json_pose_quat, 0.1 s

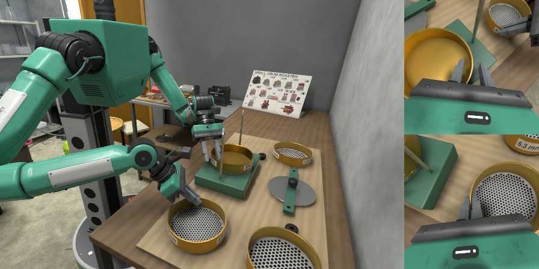R 502 -348 46, 64 19 -75, 29 -96 0, 5. L 517 -180 92, 31 -59 -74, -89 -45 -2, 34. Base. Camera 610 -815 467, -19 89 -41, 98 22 3
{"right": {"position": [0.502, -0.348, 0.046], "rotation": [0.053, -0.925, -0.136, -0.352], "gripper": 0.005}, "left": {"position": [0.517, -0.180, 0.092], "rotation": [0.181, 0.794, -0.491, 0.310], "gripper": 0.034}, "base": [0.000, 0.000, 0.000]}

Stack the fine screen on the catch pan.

{"right": {"position": [0.503, -0.348, 0.053], "rotation": [0.053, -0.924, -0.137, -0.352], "gripper": 0.000}, "left": {"position": [0.516, -0.178, 0.096]}}
